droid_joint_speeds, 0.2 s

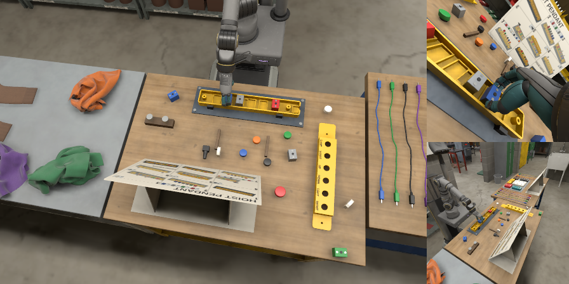R joints -30 -5 -32 126 -4 21 2, 462 1 47, 0 1 -100, 100 -2 0, 30, tips 13 17 104, 20 60 105, 6 60 105. Torso joints 388. Base. Camera 1036 112 1035, -37 -13 -92, -17 98 -7

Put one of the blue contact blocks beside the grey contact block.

[0.00, 0.00, 0.00, 0.00, 0.00, 0.00, 0.00, 0.65, -0.012, -0.092, 0.025, 0.006, 0.045, 0.010, 0.006, 0.048, 0.015, 0.000, 0.000, 0.000, 0.00]
